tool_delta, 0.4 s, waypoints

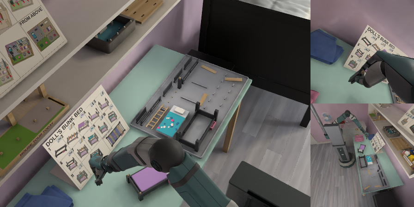R -255 1318 761, -7 100 -6, -68 -1 73, 5, tips 15 33 123, 16 60 125, 6 45 63. Base. Camera 1508, -1 75 66, 100 1 0

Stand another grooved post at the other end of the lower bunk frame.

R383481516497499520495t501514496i503486495m500500500 B500500500
